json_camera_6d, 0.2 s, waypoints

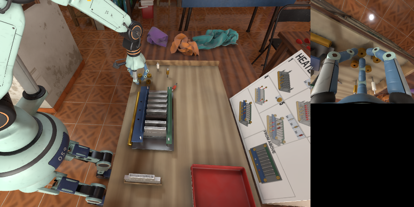R -86 -124 784, 4 63 77, 10 -77 63, 24, tips 0 -21 146, 17 10 146, -17 10 147. Base. Camera 566, -3 -63 -77
{"arm": {"position": [-0.086, -0.124, 0.784], "rotation": [-0.994, -0.054, 0.099, 0.104, -0.772, 0.627], "gripper": 0.024, "thumb": [0.000, -0.021, 0.146], "index": [0.017, 0.010, 0.146], "middle": [-0.017, 0.010, 0.147]}, "base": [0.000, 0.000, 0.000]}

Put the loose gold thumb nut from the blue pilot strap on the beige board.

{"arm": {"position": [-0.086, -0.144, 0.747], "rotation": [-0.989, -0.081, 0.121, 0.139, -0.770, 0.623], "gripper": 0.026, "thumb": [0.000, -0.021, 0.146], "index": [0.018, 0.011, 0.146], "middle": [-0.019, 0.011, 0.147]}, "base": [0.000, 0.000, 0.000]}
